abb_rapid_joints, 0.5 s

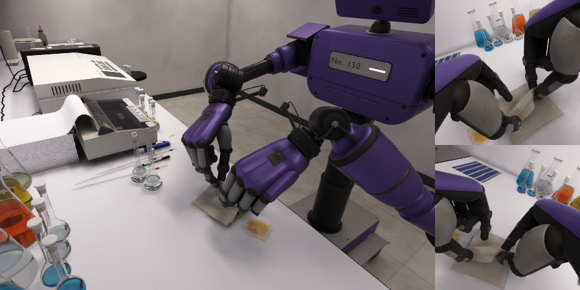R joints 74 19 -61 93 48 -75 61, 860 41 67, -4 34 -94, 99 17 2, 0, tips 28 72 215, 29 97 217, 11 79 110, -18 75 98, -39 73 89. L joints 55 26 -39 108 34 -86 57, 849 129 48, 9 -34 -94, -100 -4 -8, 23, tips 26 -48 217, 30 -118 220, 8 -76 130, -17 -70 116, -37 -68 104. Torso joints 397. Camera 1256 593 583, -50 -71 -50, -83 56 4
T_ROB_R: MoveAbsJ [74.0,19.1,-60.6,93.3,48.4,-75.0,60.7], vmax, fine, tool0;
T_ROB_R: g_MoveTo 0.0;
T_ROB_R: Set_thumb [27.6,71.8,214.9];
T_ROB_R: Set_index [28.6,97.1,217.2];
T_ROB_R: Set_middle [11.3,78.6,109.7];
T_ROB_R: Set_ring [-17.6,75.4,98.0];
T_ROB_R: Set_little [-39.0,72.9,88.7];
T_ROB_L: MoveAbsJ [55.2,25.9,-39.4,108.0,34.4,-85.9,57.2], vmax, fine, tool0;
T_ROB_L: g_MoveTo 22.7;
T_ROB_L: Set_thumb [25.9,-47.9,217.5];
T_ROB_L: Set_index [30.1,-117.8,219.6];
T_ROB_L: Set_middle [8.3,-75.8,129.7];
T_ROB_L: Set_ring [-17.5,-70.4,115.7];
T_ROB_L: Set_little [-37.3,-68.2,104.2];
Set_torso [396.6];

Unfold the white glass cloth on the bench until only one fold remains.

T_ROB_R: Set_thumb [29.9,95.6,205.6];
T_ROB_R: Set_index [33.0,72.0,207.0];
T_ROB_R: Set_middle [11.1,78.9,109.9];
T_ROB_R: Set_ring [-17.6,75.2,98.3];
T_ROB_R: Set_little [-38.3,72.9,88.7];
T_ROB_L: MoveAbsJ [53.3,26.8,-39.8,110.7,31.1,-83.7,58.1], vmax, fine, tool0;
T_ROB_L: g_MoveTo 13.6;
T_ROB_L: Set_thumb [26.1,-53.2,217.5];
T_ROB_L: Set_index [26.5,-109.7,218.9];
T_ROB_L: Set_middle [10.1,-75.8,130.5];
T_ROB_L: Set_ring [-17.6,-70.4,115.9];
T_ROB_L: Set_little [-37.2,-68.5,103.2];
